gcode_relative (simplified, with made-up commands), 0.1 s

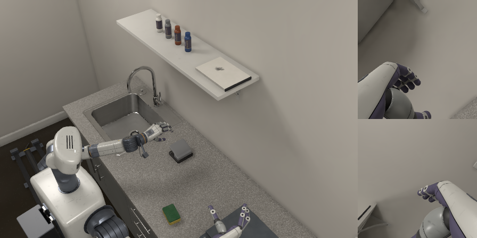R 405 -466 541, 65 75 11, 75 -66 -2, 96, tips 15 -12 123, 21 106 124, 4 106 125, -13 107 122, -28 104 102. L 670 197 242, 76 -2 -65, -63 21 -74, 52, tips 15 -13 124, 21 -80 125, 4 -80 125, -13 -80 122, -27 -83 110. Base. Camera -139 -885 1572, 47 57 -67, 74 -67 -4

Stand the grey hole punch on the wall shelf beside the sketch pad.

T2 G91 G1 X1.9 Y3.2 Z-17.8 A0.7 B-2.7 C0.1 S51.9
